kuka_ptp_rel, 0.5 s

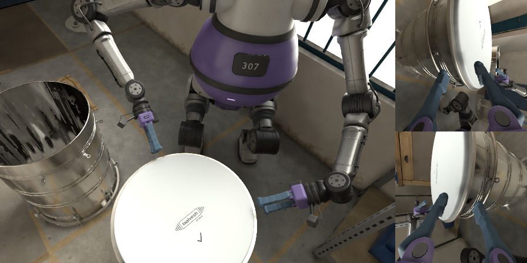R joints -22 69 -29 119 139 11 -1, 380 -292 564, 75 44 -50, -43 -26 -87, 55. L joints 34 24 -42 69 96 -57 14, 551 76 564, 13 -85 -50, 8 -50 86, 55. Torso joints 26. Camera 863 -157 1305, -61 0 -79, -7 100 6

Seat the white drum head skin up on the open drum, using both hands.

R: PTP_REL {A1 4.67, A2 -0.87, A3 -4.21, A4 -1.39, A5 1.84, A6 0.43, A7 -1.67}
R: GRIP(45.7)
L: PTP_REL {A1 0.24, A2 -1.52, A3 -0.18, A4 -1.77, A5 -0.16, A6 0.28, A7 -0.88}
L: GRIP(46.0)
